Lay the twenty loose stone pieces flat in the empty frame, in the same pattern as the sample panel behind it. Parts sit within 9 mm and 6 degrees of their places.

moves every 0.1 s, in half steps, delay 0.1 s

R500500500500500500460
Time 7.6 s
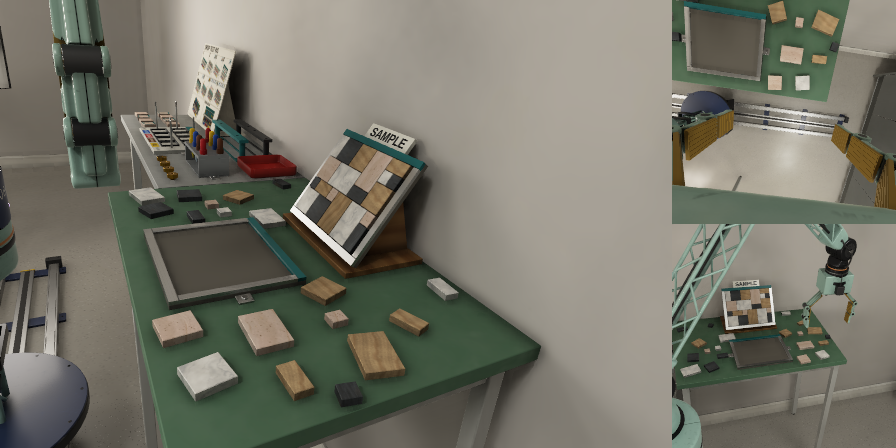C522 R445533361500600500547500412176e371381424

R501500515500510500460
R502500537500524500460
R502502569500534500460
R502506590500536500460
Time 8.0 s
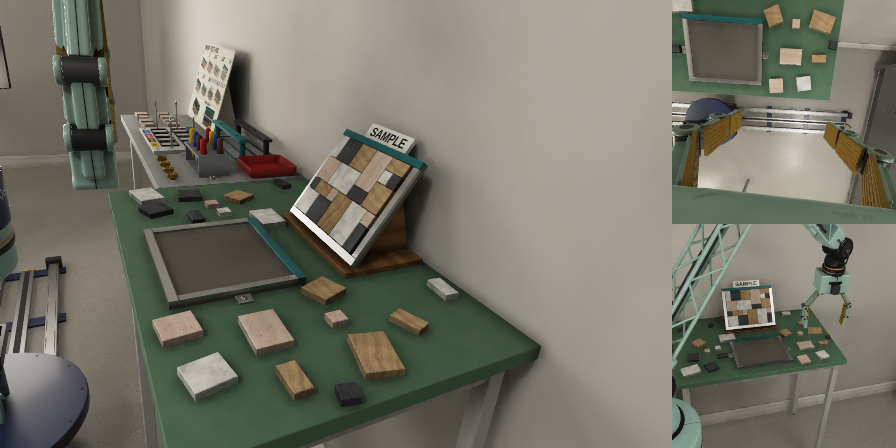C522 R446533368500600500533500406139e371379428

R504512602500536500460
R505516604500536500460
R505522604503536501460
R502524602504536501460
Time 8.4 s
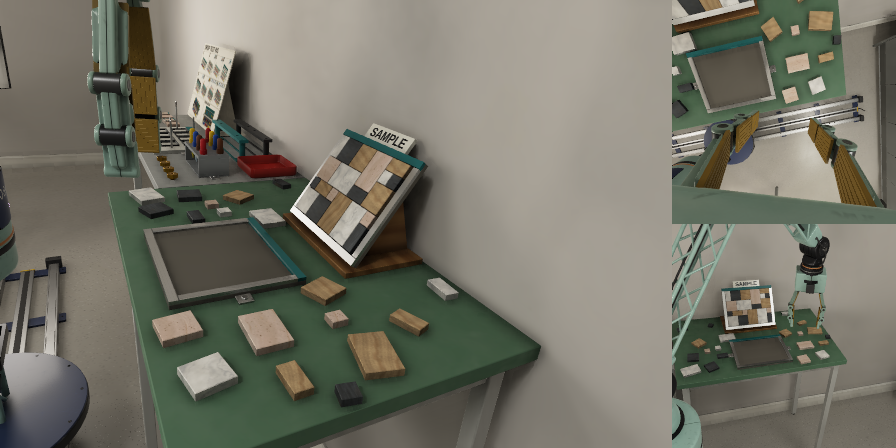C522 R446536390500600498507498400084e371375439

R504532600504536501460
R504536600504536499464
R503540598502536499500
R502542596502536499500
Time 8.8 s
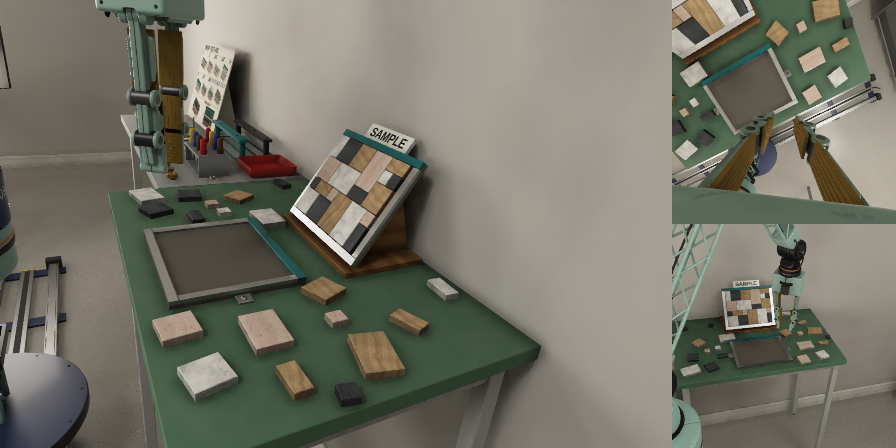C522 R447544410500600498480498402034e374373448

R504546594504536499500
R505550591504536499500
R504554589504536501500
R504556589504536501500
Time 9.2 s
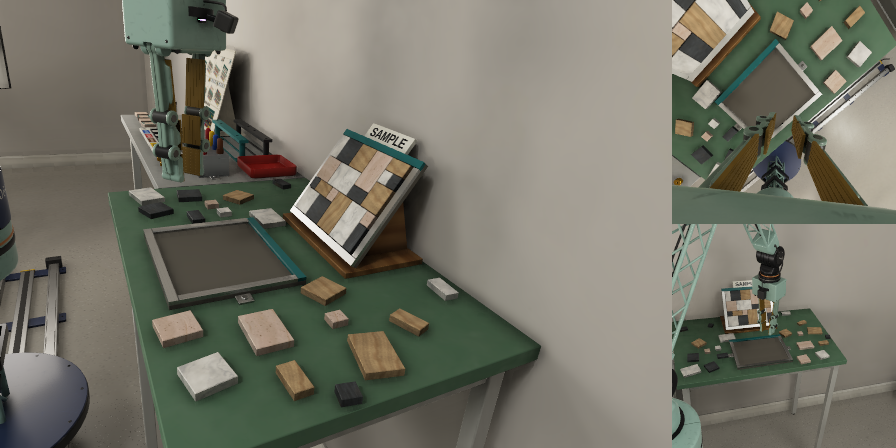C522 R448554430500600498455498411034e381375455

R504560587504536499500
R503562585504536499500
R503562579504536499500
R503560573504536499500
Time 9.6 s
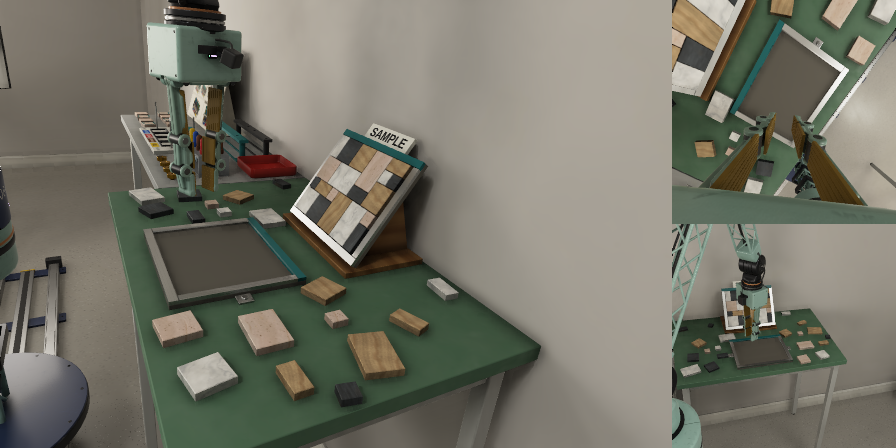C522 R448567447499600498433498426034e390380463

R503548560503538497500
R502538546503538497500
R501524527504530499500
R501514515504522499500
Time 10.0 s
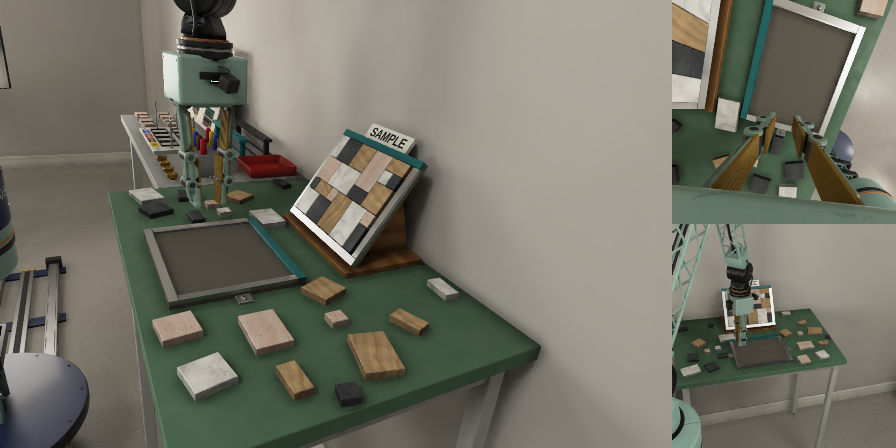C522 R448575457500600499416499445034e397384467

R502506506502512499500
R501500502502506499500
hold
R500500500
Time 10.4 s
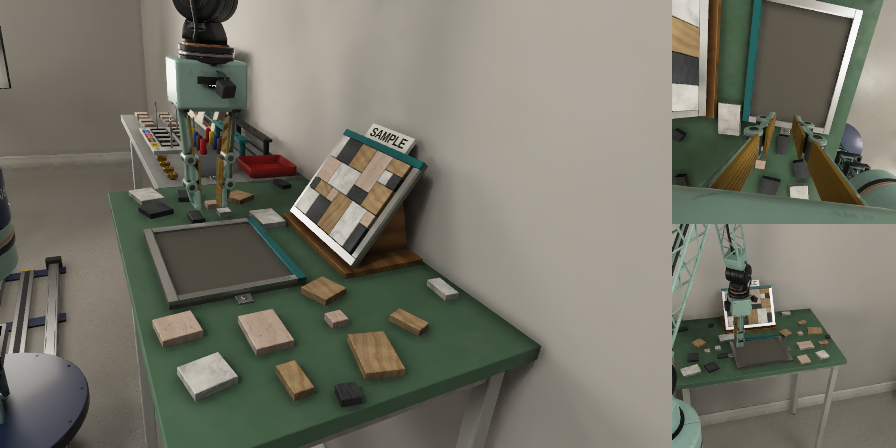C522 R449576458500600500413500451034e398385467

hold
B500505500
B500517500
B500533500
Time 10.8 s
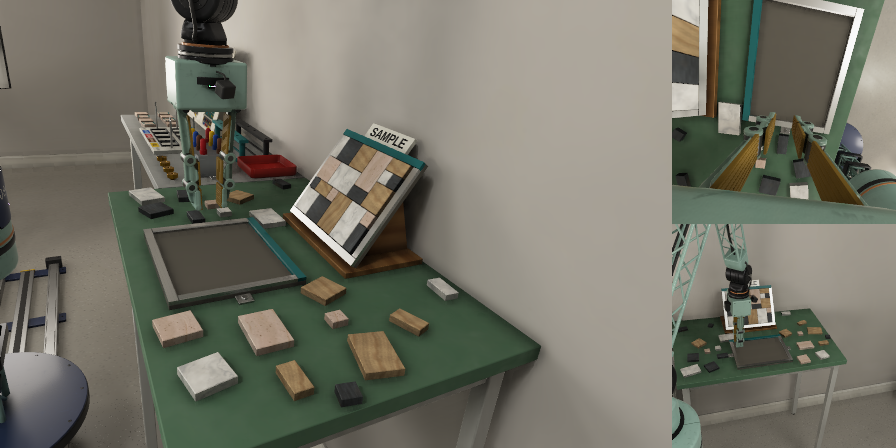C522 R448576460500600501413500450034e397385469

B500544500
B500545500
B500536500
B500520500
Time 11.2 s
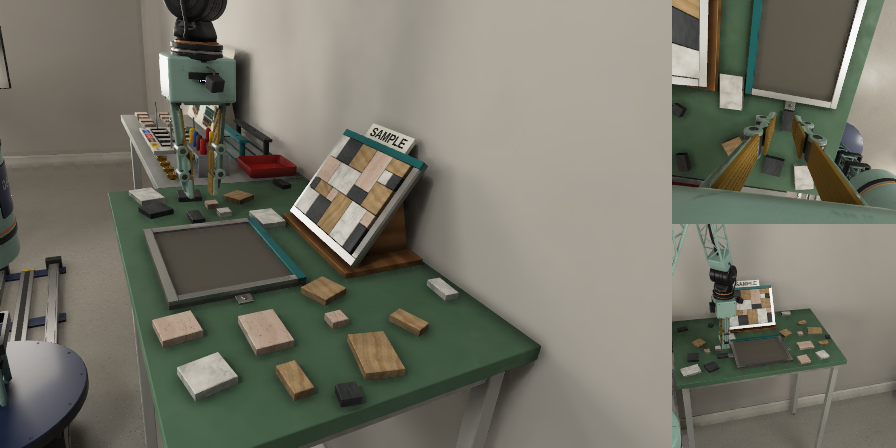C522 R439575476500600500413500450034e389385485

hold
hold
hold
hold
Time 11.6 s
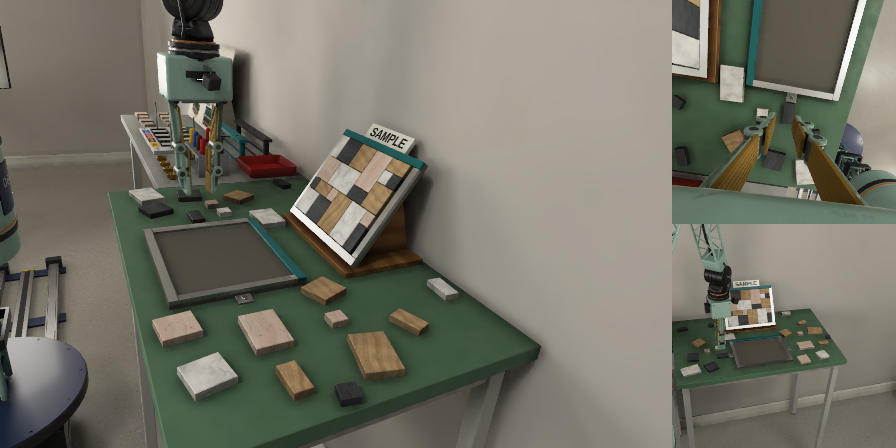C522 R439576477500600500413500450034e388385486

hold
R499504498
R496520493
R491540486
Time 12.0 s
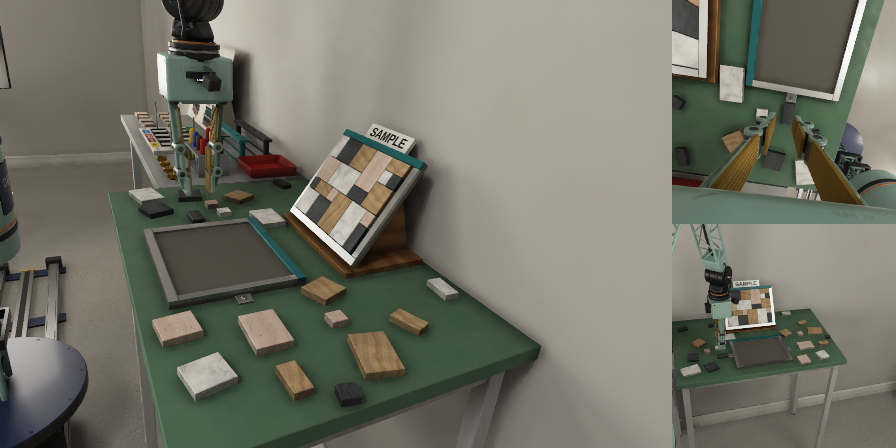C522 R438577476500600500413500450034e389386485

R491550486
R495548491
R497536497
R499526498
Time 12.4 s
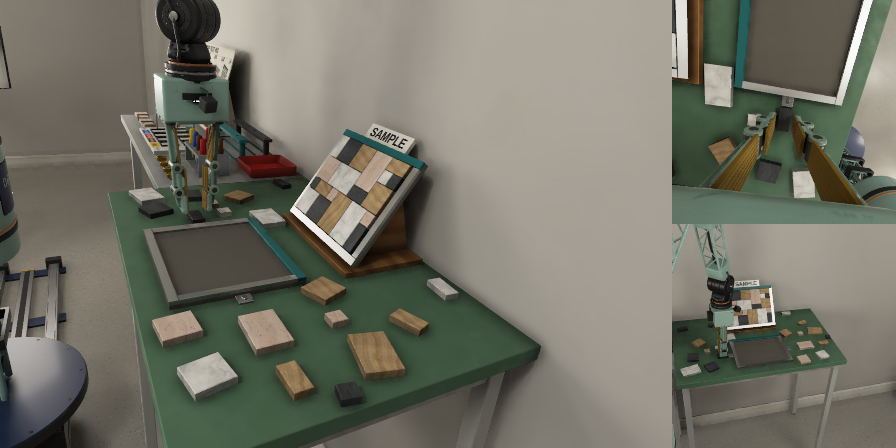C522 R437587474500600500413500450034e396392482

R500514500
R500506500
hold
hold
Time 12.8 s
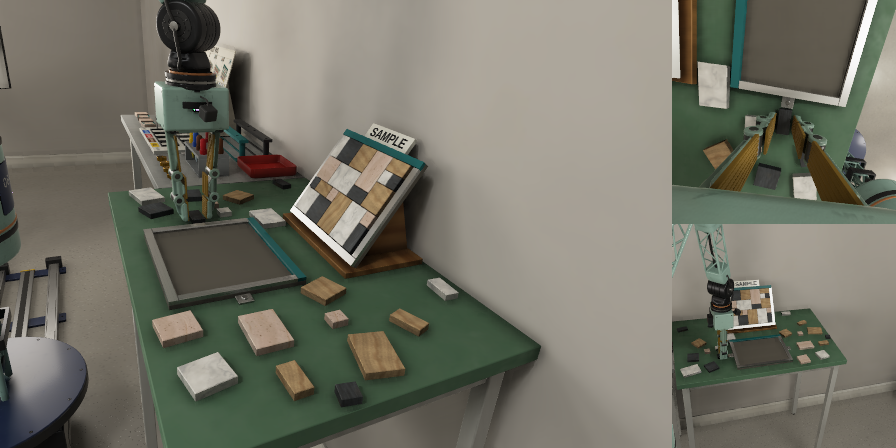C522 R437588474500600500413500450034e397393482

hold
R500500500500500500487
hold
hold
hold
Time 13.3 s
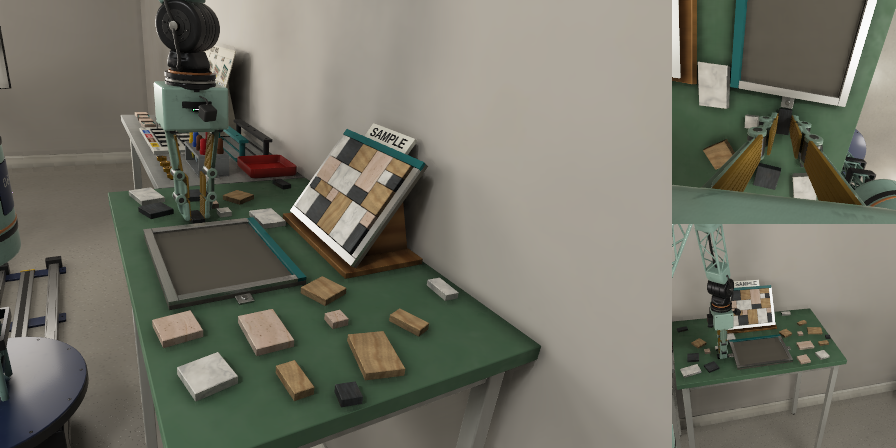C522 R437588474500600500413500450025e397393482

hold
R500500500500500500495
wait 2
R500486500
R501470497500496500500
R504460482500484500500
R511464463500472500500
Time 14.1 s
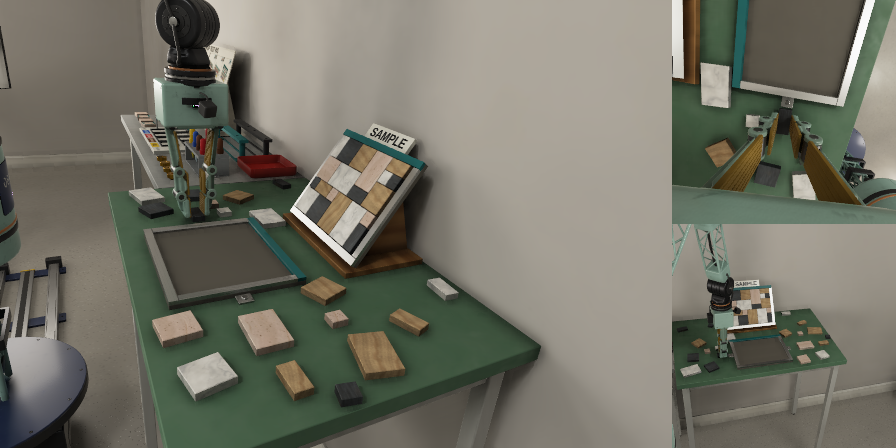C522 R437584474500600500414500448024e393390482

R514476447501466502500
R516484440501464502500
R519492435498462501500
R519496435497462499500
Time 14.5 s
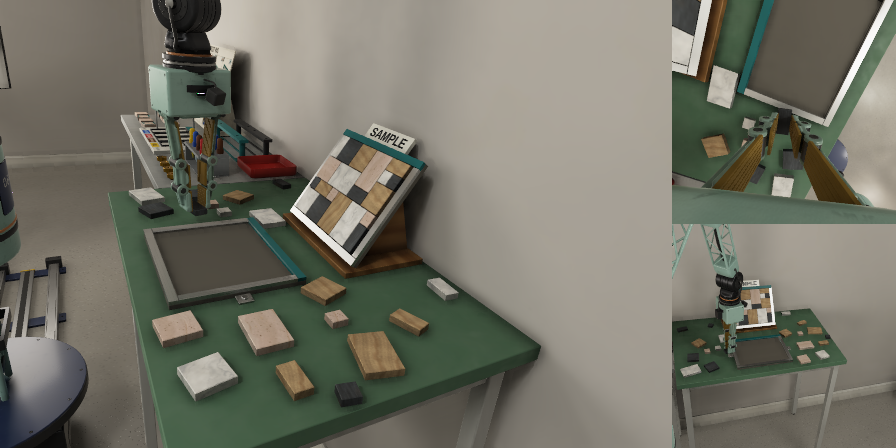C522 R440580463499600501430500429024e391389474

R517500436497464499500
R517500436497464499500
R517500436497464499500
R519500435497464499500
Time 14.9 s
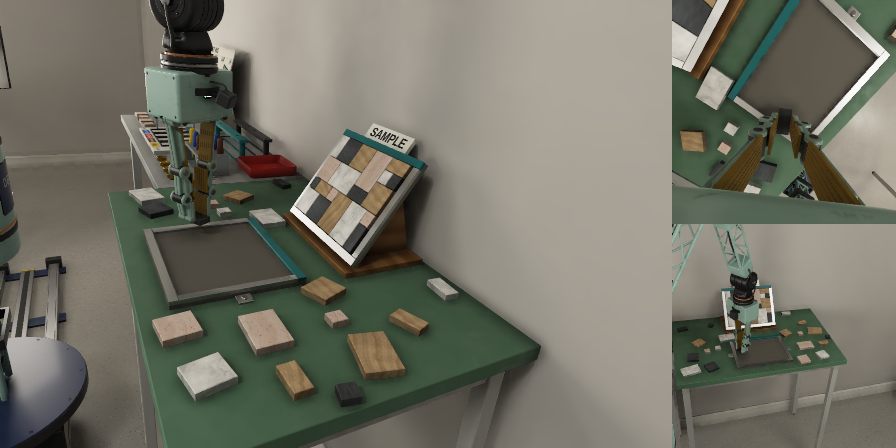C522 R444579449500600501452501412024e391392466

R519500435497464499500
R519500435497464499500
R517500436497464499500
R517502436497464499500
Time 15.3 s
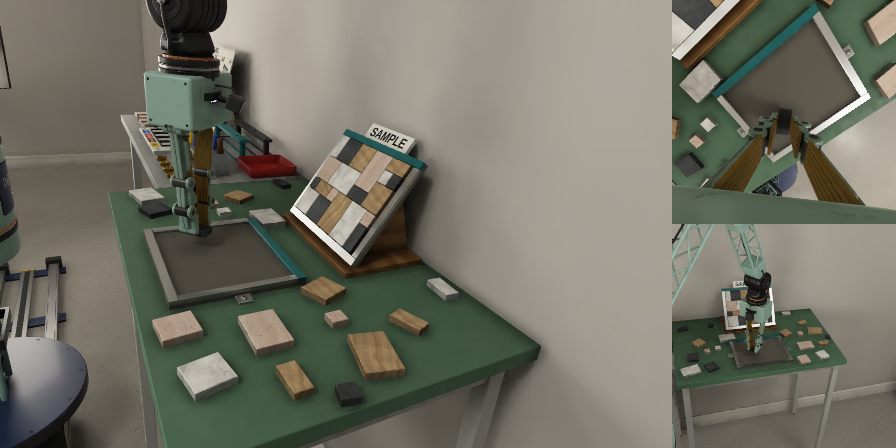C522 R448579436500600501476501403024e391395458

R517502436497464499500
R517504436497462499500
R517506436497462499500
R519508435497464499500
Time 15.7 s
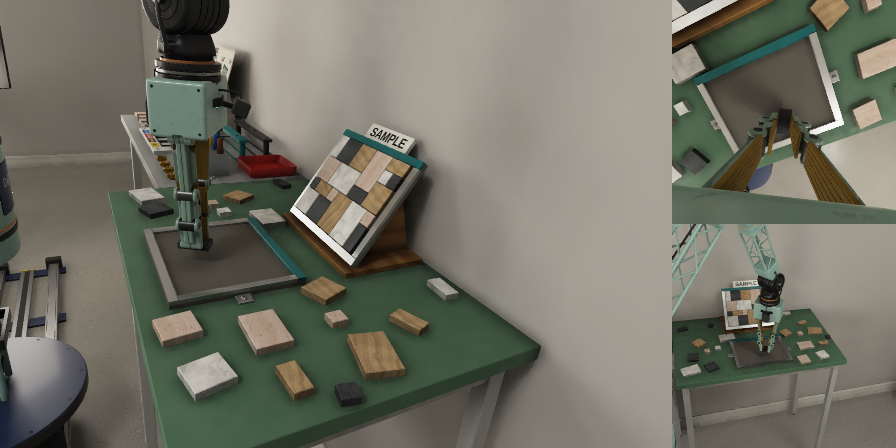C522 R451580422500600501504501400024e392399451

R519506435497464499500
R517506437497464499500
R514504447497464499500
R511502456497466499500
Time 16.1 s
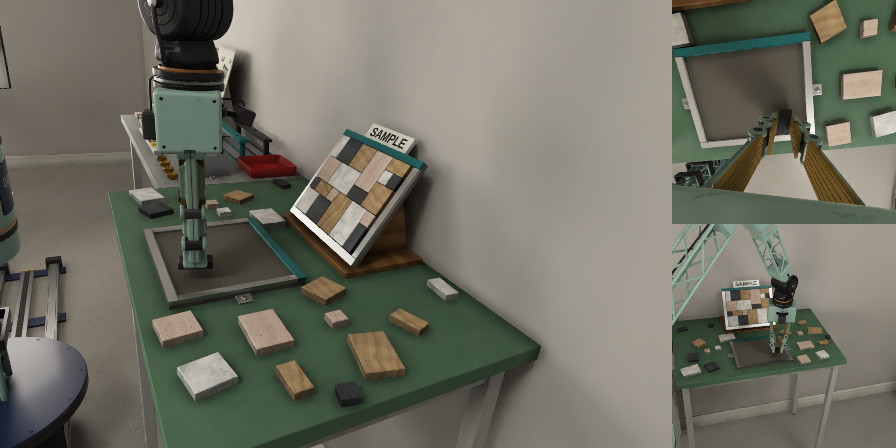C522 R455581409499600501530501405024e393404443

R508500472497472499500
R505502484497482499500
R500500494497490499500
hold
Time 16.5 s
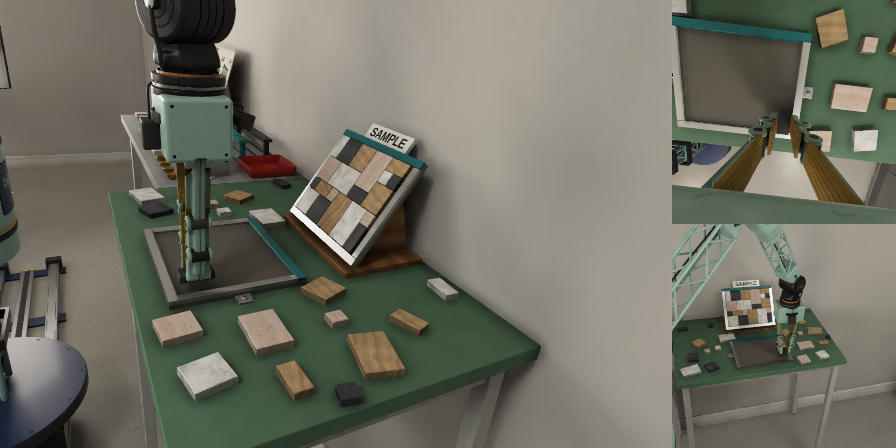C522 R457582404500600500546501411024e394405441

hold
hold
R500512500
R500522500
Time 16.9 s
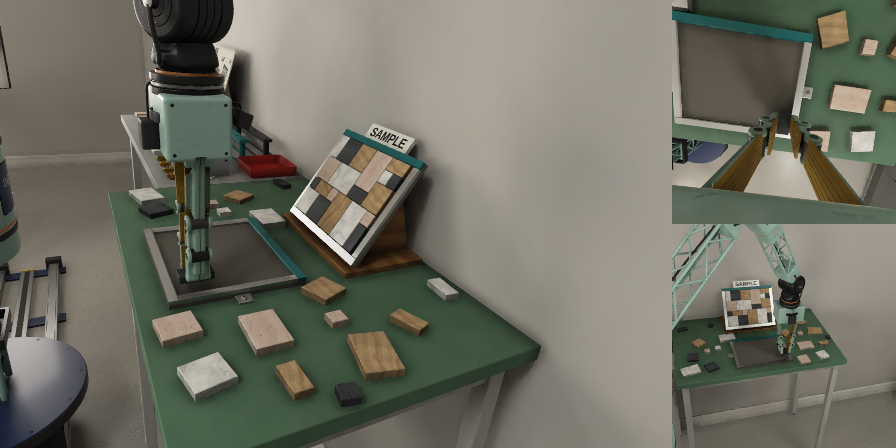C522 R456581404500600500547500412024e394405441

R499526496
R497518492
R497510492
R499506496500500500515
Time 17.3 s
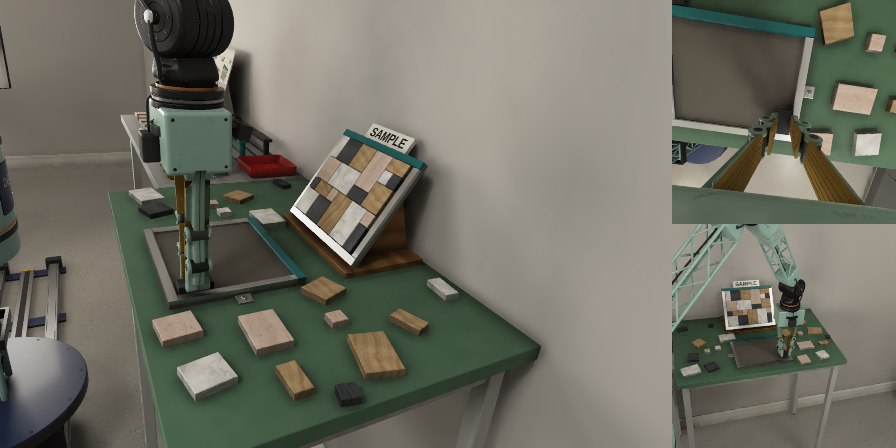C522 R456586403500600500547500412024e395408440

R499502498500500500505
R500500500
hold
hold
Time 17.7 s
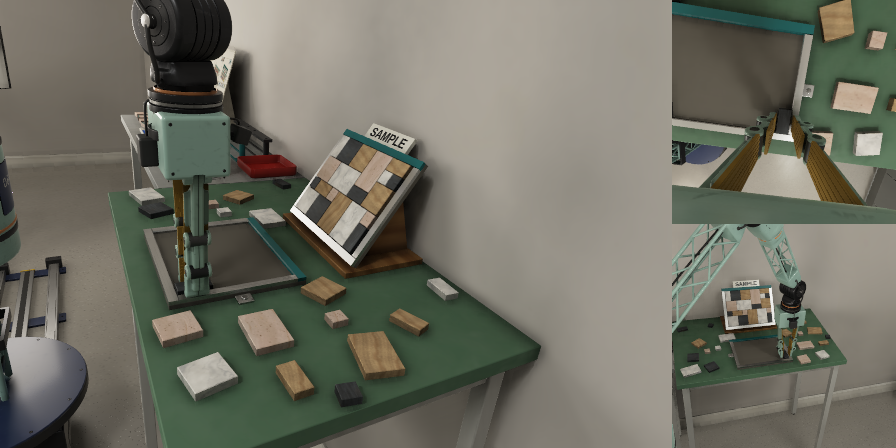C522 R456586403500600500547500412030e395408439

hold
hold
hold
R500488500
R499478503500500500505
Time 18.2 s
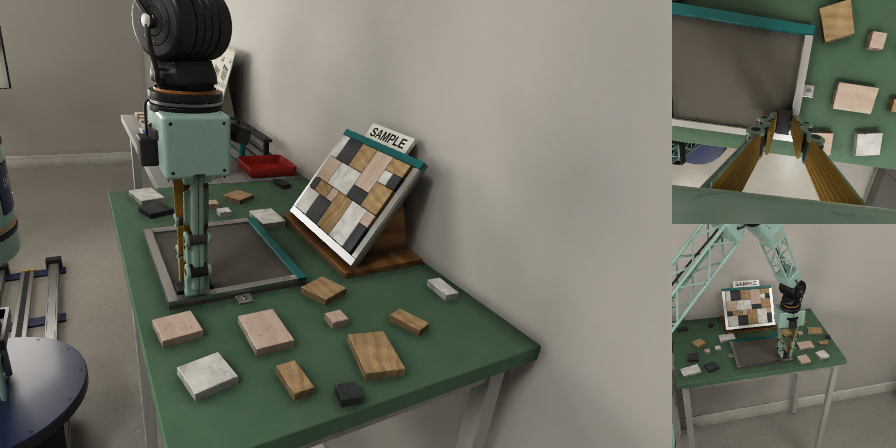C522 R456586403500600500547500412030e395407440

R497472522
R494476544
R490482573
R485490589
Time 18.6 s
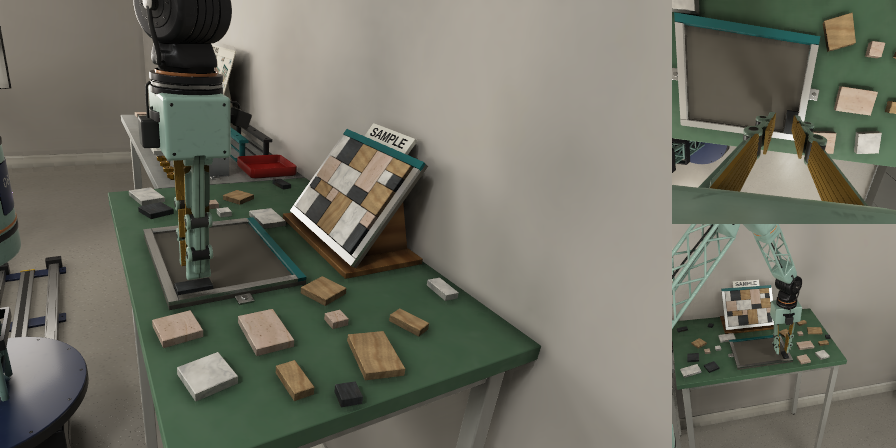C522 R455581411500600500547500412035e393402446

R484496598500498500500
R485498600
R485498600
R485500600
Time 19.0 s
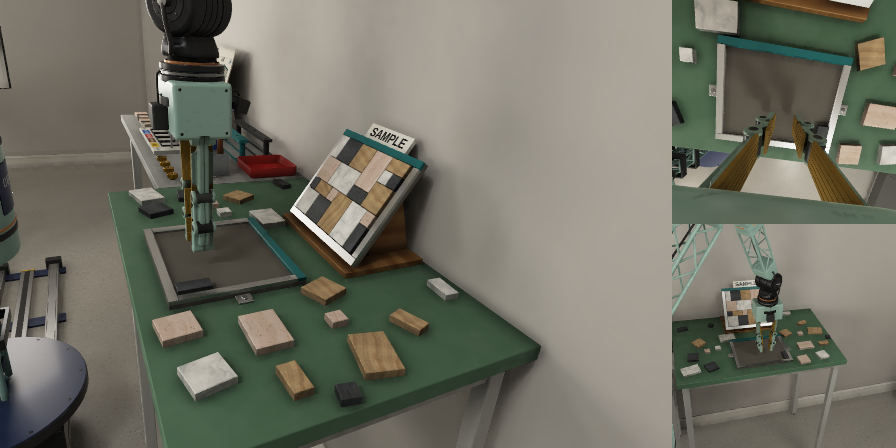C522 R451580432501600499548498412035e393396458

R484500598
R486500597
R485500600
R485502600503498503500
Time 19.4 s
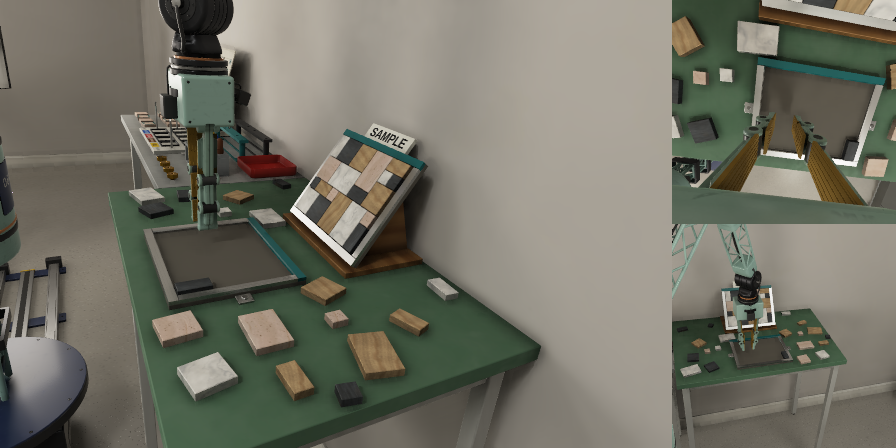C522 R448580452501600499548498412035e393392471

R485500600
R484500598
R484504598
R486510597
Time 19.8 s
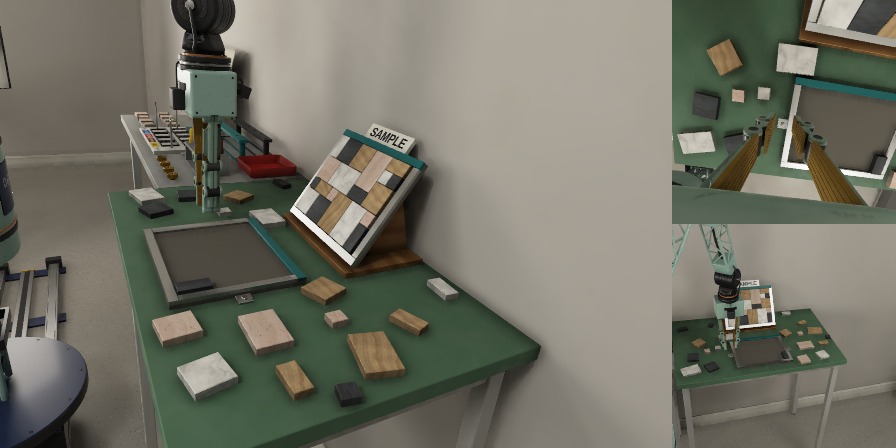C522 R444581473500600498548498412035e394390484

R486514593504498501500
R486512585
R489508569
R492506551
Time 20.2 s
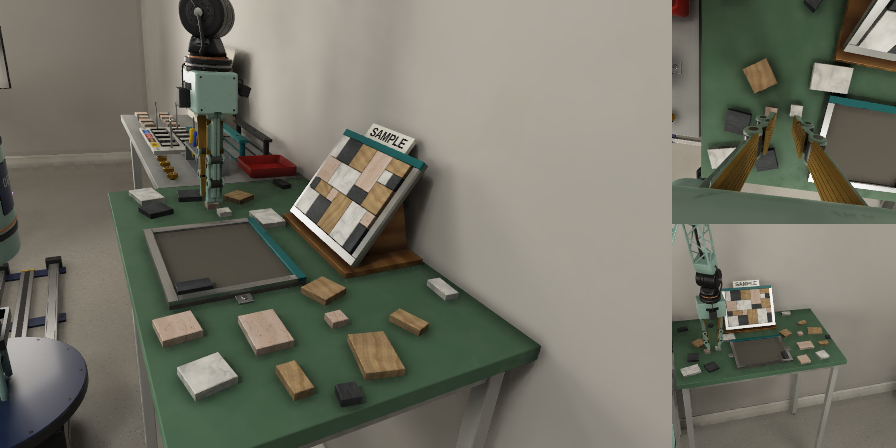C522 R442583490500600498549499413035e395390495

R495502529
R498502513
R499500504
R501500502
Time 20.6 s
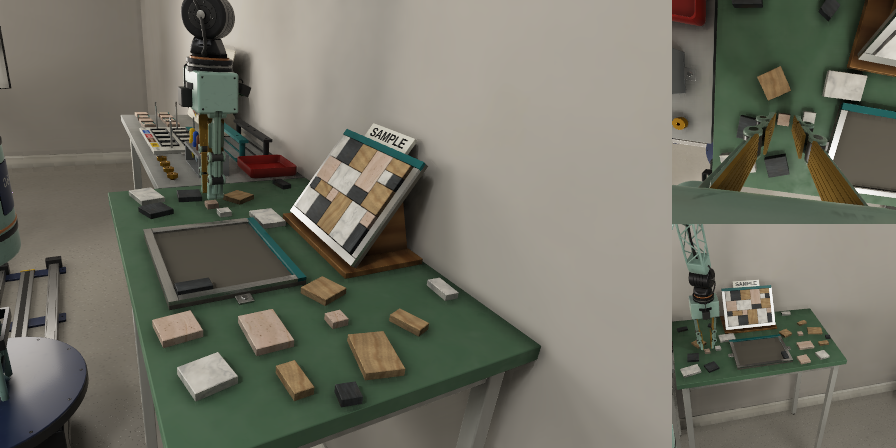C522 R441583494500600499549500413035e395390497

hold
hold
R502512499
R503522501
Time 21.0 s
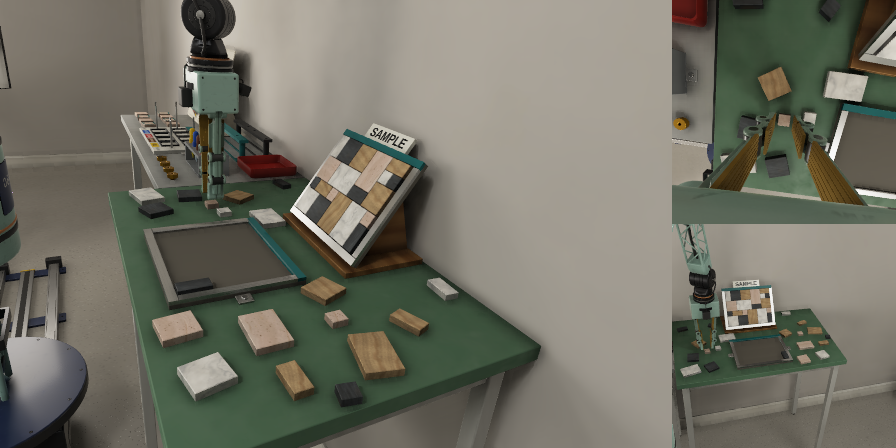C522 R441584495500600500549500413035e396390497

R504526501500502500500
R503518501
R500510500
R500506500
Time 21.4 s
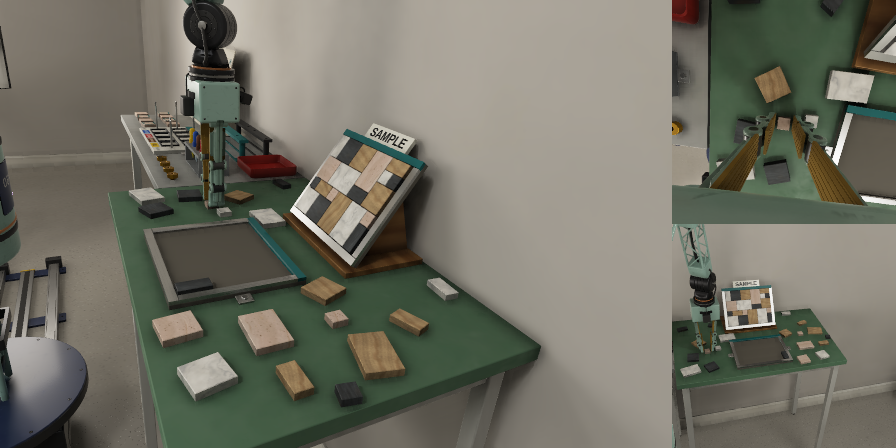C522 R442588495500600500548500412035e399393497

hold
R500500500500500500486
hold
hold
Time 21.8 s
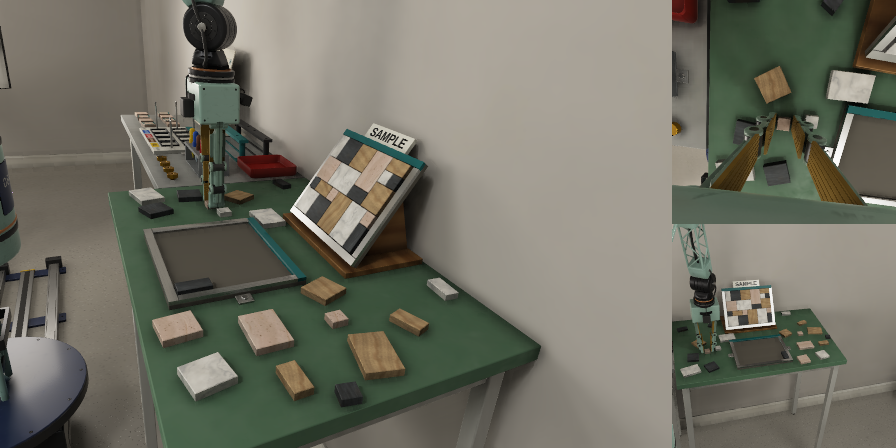C522 R442588495500600500548500412025e399393497

hold
hold
R500500500500500500495
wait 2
R500484500
R501470497
R504462482
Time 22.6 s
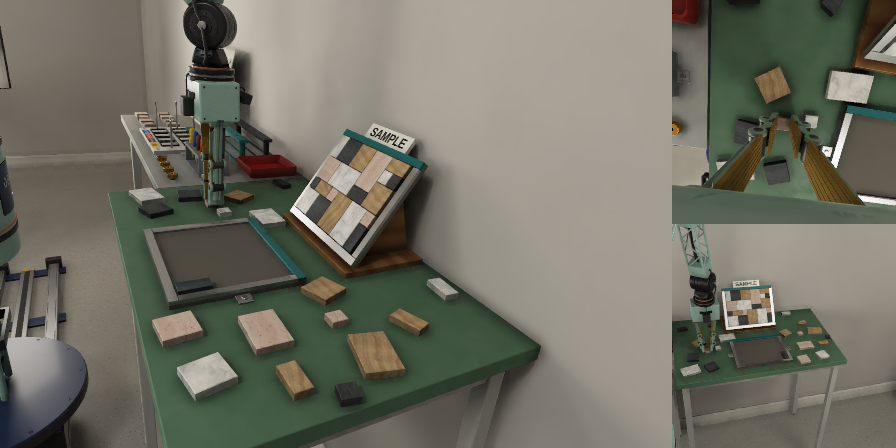C522 R441585495500600500548500412024e397391497

R511468458
R519476429
R526484407
R531492395
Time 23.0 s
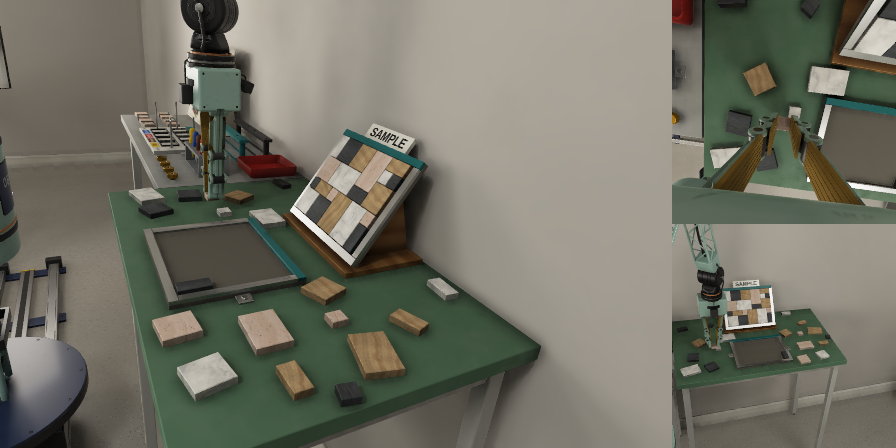C522 R445580482500600501549501413024e394389488

R532498393
R529500391
R529502389
R531500389495502497500
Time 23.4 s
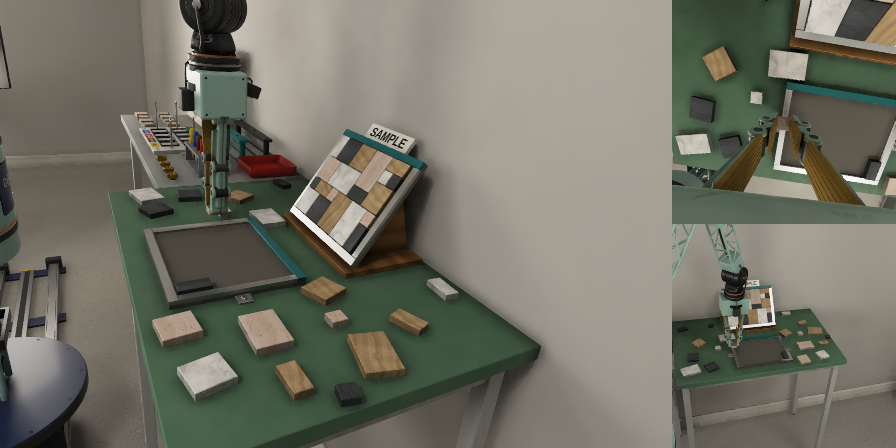C522 R452579459499600502548502413024e395393474

R531502391
R529502391
R529502391
R529504391
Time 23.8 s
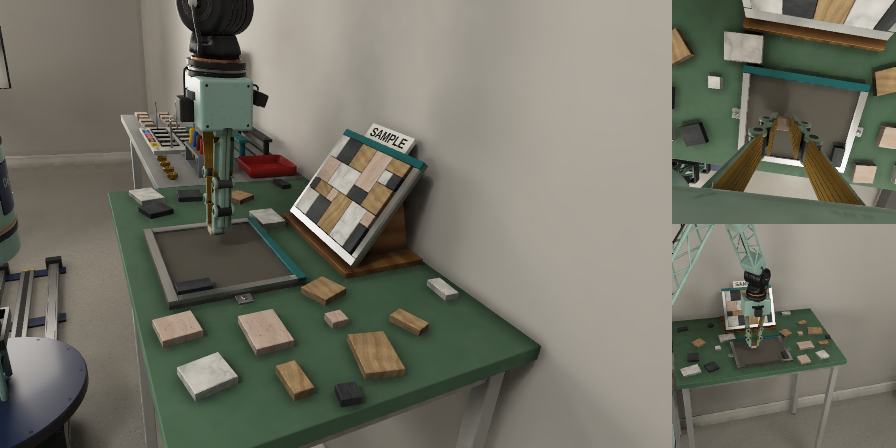C522 R458579437499600502548502412024e396398460

R530508393
R528510400
R526510412
R519506430
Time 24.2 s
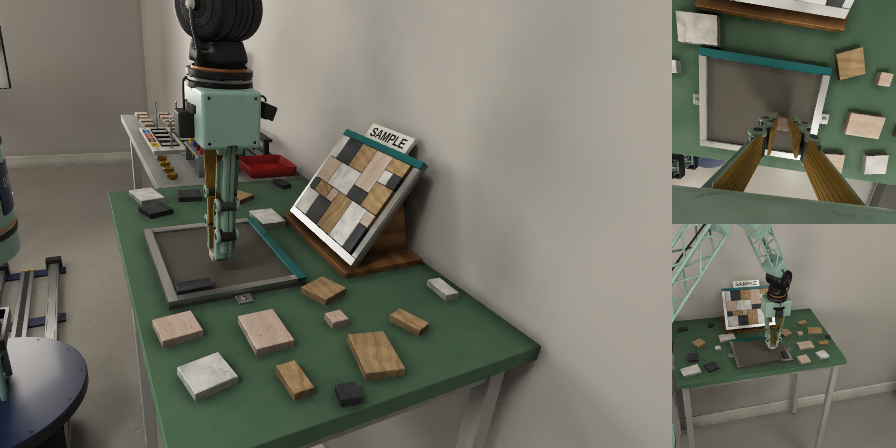C522 R464581416499600502548502412024e398405448

R515504451496502499500
R510502472
R506500485
R501500496497500499500
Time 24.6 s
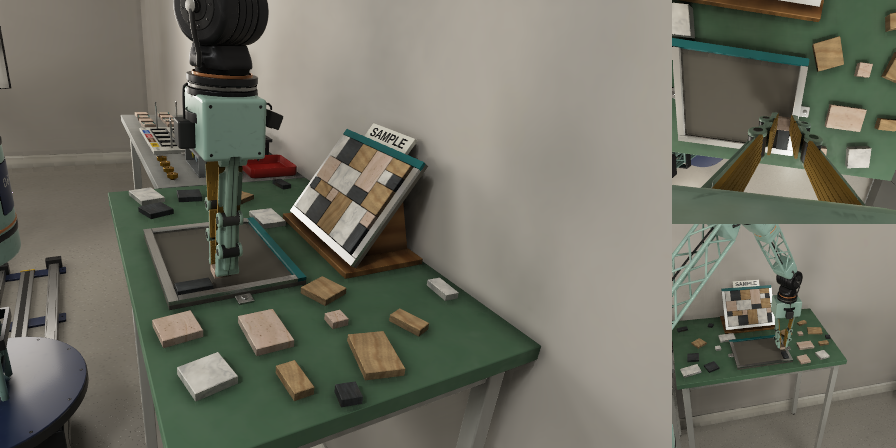C522 R466582409499600501547501412024e398408445

R500500500
hold
hold
R500512500
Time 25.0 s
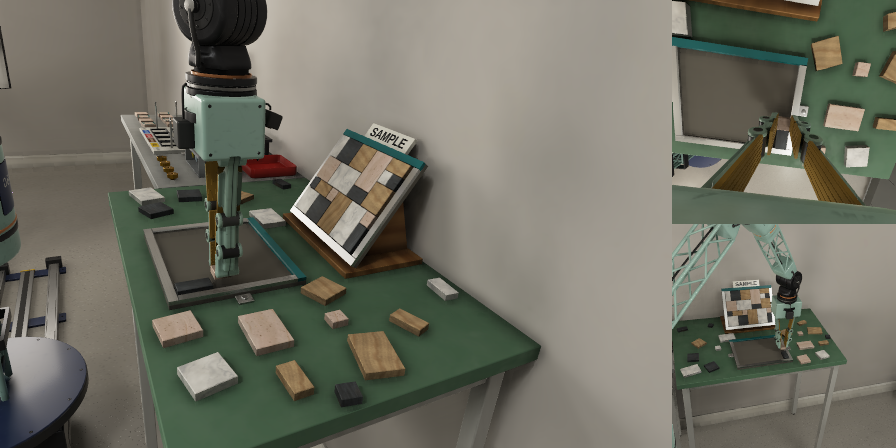C522 R466582408500600500547500412024e398407445

R500522500
R499528498
R499520496
R499510496
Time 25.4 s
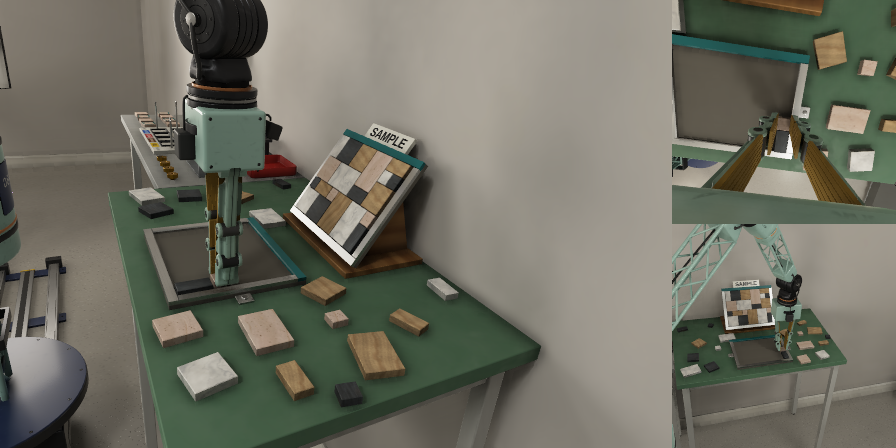C522 R466586408500600500547500412024e400410444

R499504498500500500514
R499502498500500500505
hold
hold
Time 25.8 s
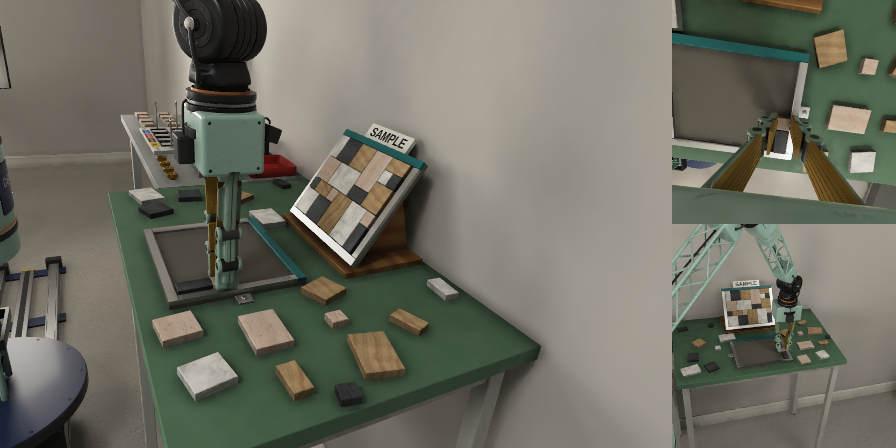C522 R466587408500600500547501412032e400411443

hold
hold
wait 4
R500490500
R497478503500500500540
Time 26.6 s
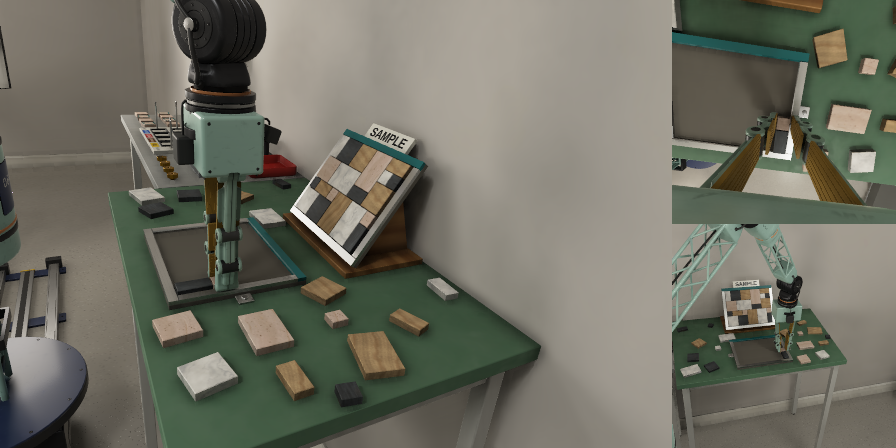C522 R466586408500600500547500412030e400410443

R487472519500498500540
R475476538500496500540
R459484562500494500540
R447490581500494500537
